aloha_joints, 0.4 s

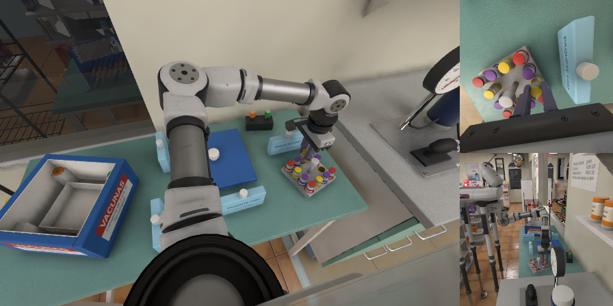R joints -2 102 100 102 80 77 -10, 577 -379 67, 0 0 -100, 100 3 0, 20. Torso joints 613. Base. Head -16 52. Camera 242 -20 598, 59 -17 -79, -27 -96 0
[-0.028, 1.780, 1.752, 1.783, 1.398, 1.351, -0.179, 0.18, 0.613, 0.000, 0.000, 0.000, -0.275, 0.905]

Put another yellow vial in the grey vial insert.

[-0.023, 1.766, 1.768, 1.782, 1.414, 1.338, -0.183, 0.11, 0.613, 0.000, 0.000, 0.000, -0.275, 0.905]
